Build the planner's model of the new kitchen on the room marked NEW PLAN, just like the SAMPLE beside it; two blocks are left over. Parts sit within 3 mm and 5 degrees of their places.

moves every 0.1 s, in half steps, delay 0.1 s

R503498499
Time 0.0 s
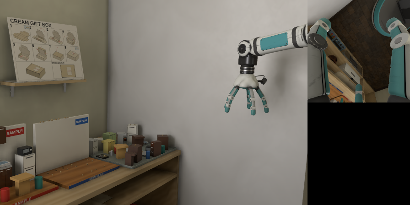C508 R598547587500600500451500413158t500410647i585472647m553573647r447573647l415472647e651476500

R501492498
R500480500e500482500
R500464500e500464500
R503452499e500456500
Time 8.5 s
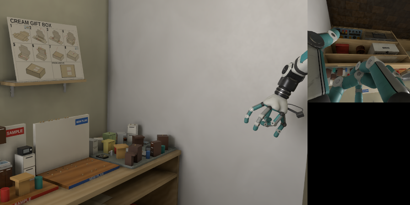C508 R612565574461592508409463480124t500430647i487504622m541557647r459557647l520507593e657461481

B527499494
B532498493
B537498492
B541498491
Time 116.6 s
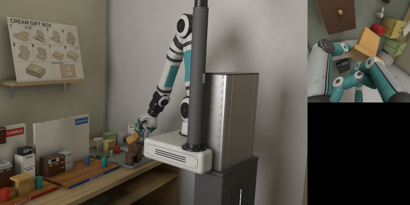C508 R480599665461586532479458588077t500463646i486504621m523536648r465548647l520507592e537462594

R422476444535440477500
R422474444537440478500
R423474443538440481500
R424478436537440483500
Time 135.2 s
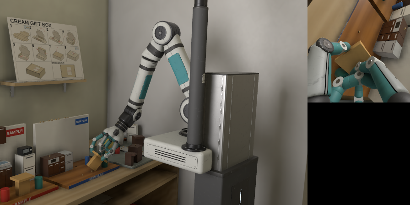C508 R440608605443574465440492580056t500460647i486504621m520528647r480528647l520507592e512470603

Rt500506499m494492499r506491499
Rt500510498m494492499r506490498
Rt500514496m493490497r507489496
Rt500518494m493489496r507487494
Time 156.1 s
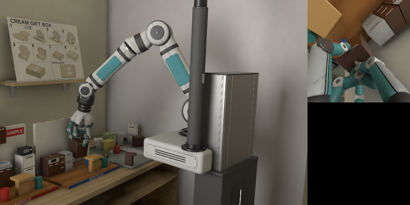C508 R413597614481597513425478562046t500460647i486504621m515523648r486522648l520507592e503472590

R490530494504480500500
R497526498503490499500
R500514500
hold
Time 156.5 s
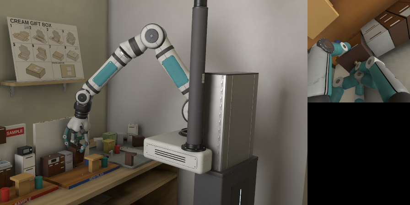C508 R411602613481597513419477553046t500460647i486504621m515523648r486522648l520507592e499474590

hold
hold
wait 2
R501500498
R500504496499500502500
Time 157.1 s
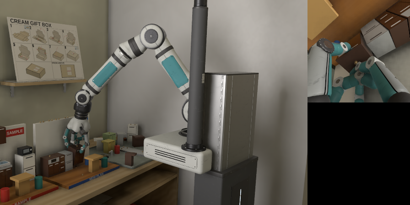C508 R411603613481597513419477553046t500460647i486504621m515523648r486522648l520507592e499475591

R500506496
R504504498
R503504499
R503506499
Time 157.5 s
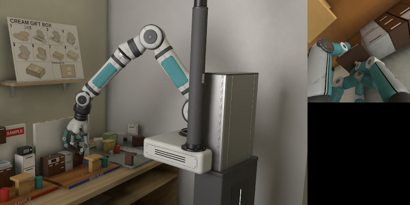C508 R410604613480597513419476554046t500460647i486504621m515523648r486522648l520507592e498475591

R503508499
R503506499
R503502499
hold
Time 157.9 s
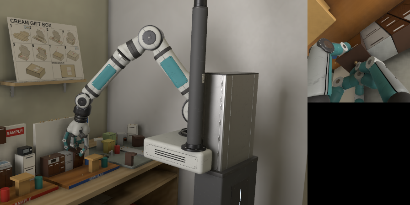C508 R410606613480597513419476554046t500460647i486504621m515523648r486523648l520507592e497476591

hold
Rt500486500m505506500r495507500
Rt500482499m504506499r496506499
Rt500482499
Rt500492499m505507500r497505500
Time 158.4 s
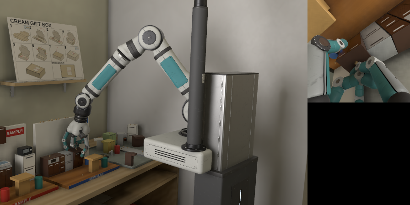C508 R410606612480597513419476553064t500445646i486504621m518528648r483527647l520507592e497476591

Rt500504501m502503501r499501501
Rt500508501m501501501r500499501
Rt500508501r501497501
Rr502495501
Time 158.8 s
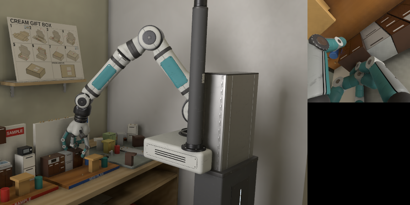C508 R410606612480597513419476553066t500449647i486504621m520531648r482529648l520507592e497476591

Rr502493500
Rr502493500
Rm500499500r502495499
Rr501499498
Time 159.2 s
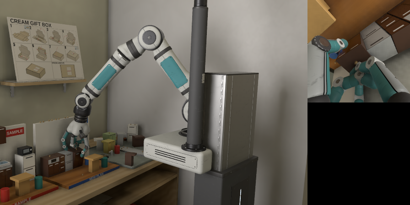C508 R410606612480597513419476553059t500452647i486504621m520530648r484523649l520507592e497476591

Rr498505498
R502496501r498507499
R502484501r498505500
R503468502r498503501
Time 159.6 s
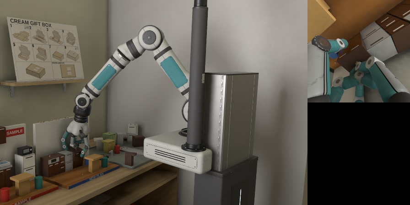C508 R410606613480597513419477553062t500452647i486504621m520529648r483528647l520507592e497476591

R512462507r499500501
R523464516r500499501
R537470532499498497500m501500499r499498500
R550476548499496497500t500499500r499499499
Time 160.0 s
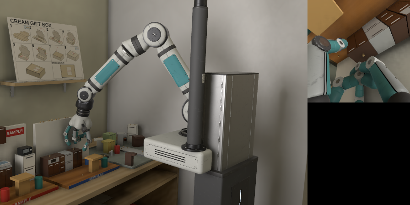C508 R413599615480597513419476553063t500452647i486504621m520529648r482529648l520507592e502473591

R563478562499494497500
R570478574499492494500m501501499r499500499
R574478589499490494500
R575478599499490494500
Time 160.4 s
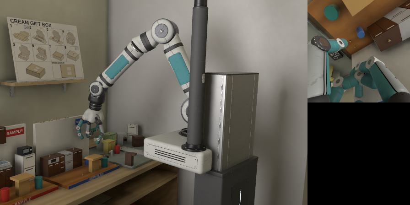C508 R429594632483598510415480548064t500451647i486504621m521530647r480528647l520507592e513468595

R570480607500490493500
R562484612499488490500
R551488619498488492500
R543490623500488493500
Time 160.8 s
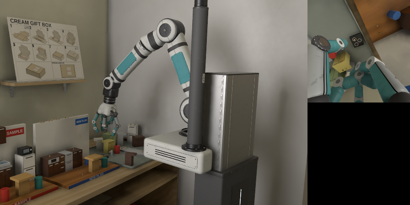C508 R441590653487599508410485542064t500451647i486504621m521530647r480528647l520507592e517467600

R539492623500486493500
R536492624498486492500
R535494625498488492500
R535494625500488493500
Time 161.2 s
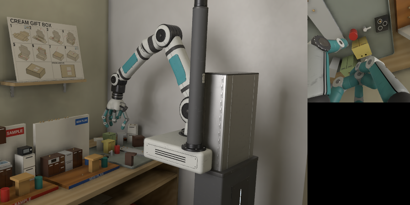C508 R450589683492600504406491532064t500451647i486504621m521530647r480528647l520507592e514474616

R533494624500488493500
R533494624499488494500
R534496620499488494500
R533496614499490494500
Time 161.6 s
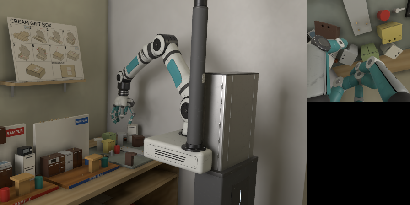C508 R457588707496600502403496524064t500451647i486504621m521530647r480528647l520507592e513481628

R529496601499492497500
R527500585499494497500
R523502569499496497500
R521504558501496498500
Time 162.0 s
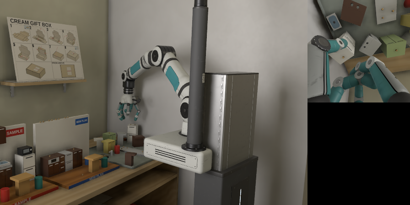C508 R463588728499600500402499518064t500451647i486504621m521530647r480528647l520507592e512494642

R519508545
R517514534501498498500
R507520519
R501524506
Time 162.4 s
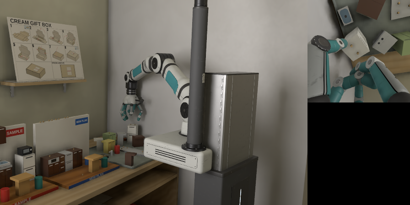C508 R467592738500600499401500516064t500451647i486504621m521530647r480528647l520507592e512504650

R501516498
hold
hold
hold
hold
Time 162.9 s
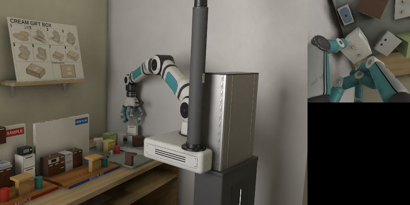C508 R467594738500600500401500516064t500451647i486504621m521530647r480528647l520507592e511505650

hold
hold
R500496496
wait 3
Rt500492500m498496500r501498500
hold
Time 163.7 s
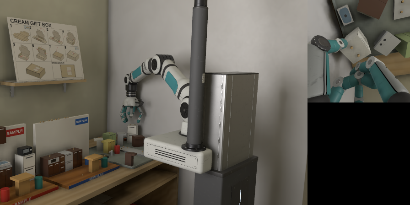C508 R466594737500600500401500516064t500451647i486504621m521530647r480528647l520507592e511504650

Rt500493500
hold
hold
hold
hold
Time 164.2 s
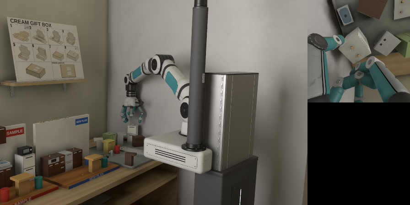C508 R466594737500600500401500516065t500443647i486504621m519526647r481526647l520507592e511504650

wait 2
R501512498
R501526498
R501532498
R501526498
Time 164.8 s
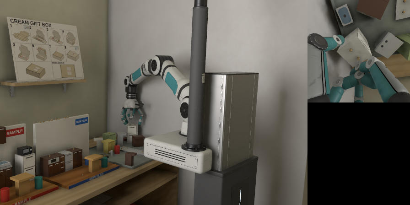C508 R466598738500600500401500516065t500443647i486504621m519526647r481526647l520507592e511506650

R502522497500498500500
R501516498
R501508498
hold
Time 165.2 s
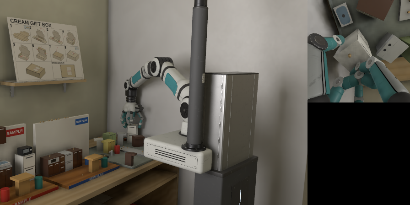C508 R466603737500600500401500515065t500443647i486504621m519526647r481526647l520507592e511508651

hold
Rt500508500m495494501r504494501
Rt500512500m496494501
Rm495494500r505493500
Rm495494499r505494499
